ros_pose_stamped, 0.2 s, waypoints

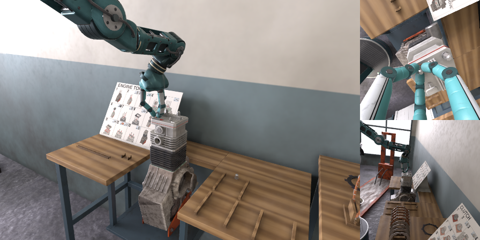R 586 -203 243, 13 -7 -99, 23 -97 9, 6, tips 0 -11 152, 10 6 153, -10 6 152. Base. Camera -183 -418 485, 94 16 -32, 18 -98 4
pose: {position: {x: 0.5861, y: -0.2034, z: 0.2430}, orientation: {x: 0.990, y: 0.121, z: 0.060, w: 0.041}}
gripper: {position: 0.0063}
thumb: {thumb_x: 0.0000, thumb_y: -0.0107, thumb_z: 0.1517}
index: {index_x: 0.0101, index_y: 0.0058, index_z: 0.1526}
middle: {middle_x: -0.0104, middle_y: 0.0060, middle_z: 0.1524}
base: {forward: 0.0000, left: 0.0000, turn_left: 0.000}

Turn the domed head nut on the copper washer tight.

pose: {position: {x: 0.5847, y: -0.2052, z: 0.2422}, orientation: {x: 0.990, y: -0.140, z: 0.030, w: 0.012}}
gripper: {position: 0.0000}
thumb: {thumb_x: 0.0000, thumb_y: -0.0018, thumb_z: 0.1471}
index: {index_x: -0.0049, index_y: -0.0023, index_z: 0.1433}
middle: {middle_x: 0.0039, middle_y: -0.0020, middle_z: 0.1434}
base: {forward: -0.0003, left: 0.0000, turn_left: 0.000}
